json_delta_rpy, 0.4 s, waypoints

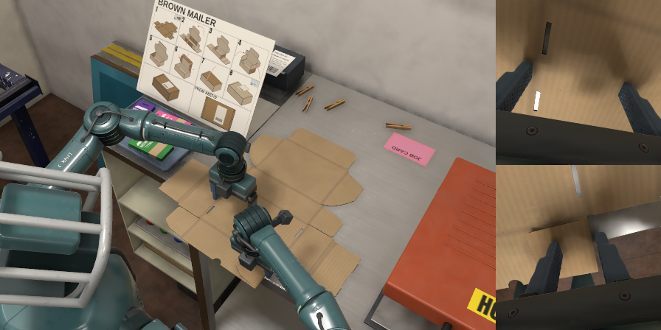R 377 -183 23, 14 0 -99, 5 -100 1, 40. L 478 -13 15, 0 0 -100, 9 -100 0, 100. Base. Camera -92 -545 1041, 51 43 -75, 64 -77 0

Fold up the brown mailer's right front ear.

{"right": {"position": {"x": 1.8, "y": -4.2, "z": 4.1}, "rotation": {"roll": 0.1, "pitch": 0.2, "yaw": 0.1}}, "left": {"position": {"x": 2.2, "y": 1.8, "z": -15.9}, "rotation": {"roll": 0.0, "pitch": 0.2, "yaw": 0.1}}, "base": {"forward": 0.0, "left": 0.1, "turn_left": 0.0}}
